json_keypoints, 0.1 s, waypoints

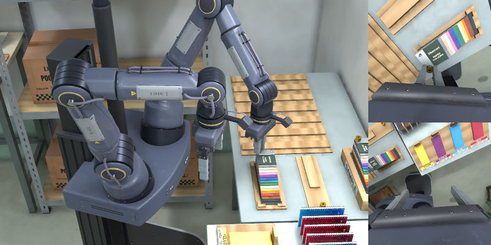R 358 -226 313, 0 0 -100, 0 -100 0, 110. L 412 127 77, 0 0 -100, -33 -94 0, 16. Base. Camera 651 -1148 1170, -29 74 -61, 94 34 -4
{"right": {"points": [358.4, -226.4, 433.2, 358.1, -161.4, 313.2, 358.1, -291.4, 313.2]}, "left": {"points": [411.8, 127.1, 197.3, 406.1, 110.5, 77.2, 417.9, 144.3, 77.3]}, "base": [0.0, 0.0, 0.000]}

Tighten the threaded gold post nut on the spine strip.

{"right": {"points": [358.3, -226.8, 433.1, 358.2, -161.9, 313.1, 358.1, -291.9, 313.1]}, "left": {"points": [412.4, 127.5, 197.9, 404.9, 115.5, 77.8, 420.1, 140.0, 77.9]}, "base": [-0.1, -0.1, -0.001]}
